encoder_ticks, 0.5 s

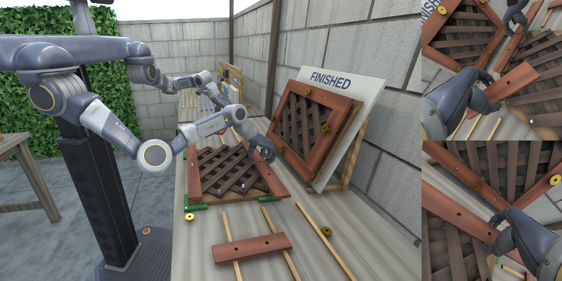R joints -6 55 -48 58 23 -66 27, 618 74 107, -1 0 -100, 93 36 -1, 45, tips 15 16 124, 24 76 125, 7 76 125, -10 42 56, -22 41 51. L joints 86 68 -89 117 58 -66 20, 436 298 174, 0 0 -100, -98 18 0, 45, tips 16 -18 125, 25 -79 126, 6 -78 125, -10 -43 56, -22 -42 51. Torso joints 633. Base. Camera 599 -639 536, -22 87 -43, 97 23 -4
1981,2679,1503,2705,2305,1295,2351,45,15,16,124,24,76,125,7,76,125,-10,42,56,-22,41,51,3031,2818,1039,3382,2713,1296,2276,45,16,-18,125,25,-79,126,6,-78,125,-10,-43,56,-22,-42,51,633,0,0,2048

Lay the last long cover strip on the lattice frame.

1986,2678,1505,2704,2309,1298,2344,31,16,31,122,23,69,124,6,69,123,-10,42,56,-21,41,52,3018,2819,1040,3382,2707,1291,2288,30,16,-32,122,24,-72,125,6,-71,123,-10,-43,56,-21,-42,51,633,-34,96,2046
